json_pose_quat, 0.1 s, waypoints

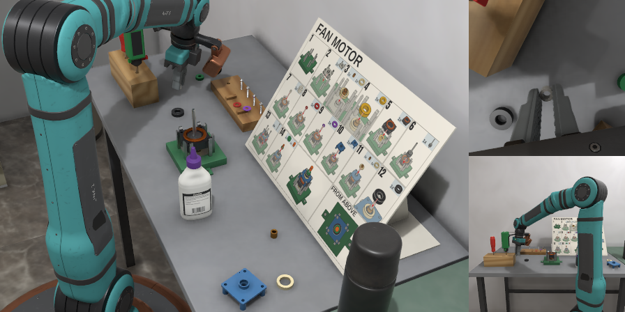R 520 310 44, -8 15 -99, 87 49 0, 14. Camera -248 -828 889, 50 60 -62, 77 -64 0
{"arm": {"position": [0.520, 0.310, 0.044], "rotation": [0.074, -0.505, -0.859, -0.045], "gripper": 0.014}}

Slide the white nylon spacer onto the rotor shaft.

{"arm": {"position": [0.518, 0.225, 0.101], "rotation": [0.073, -0.504, -0.859, -0.045], "gripper": 0.007}}
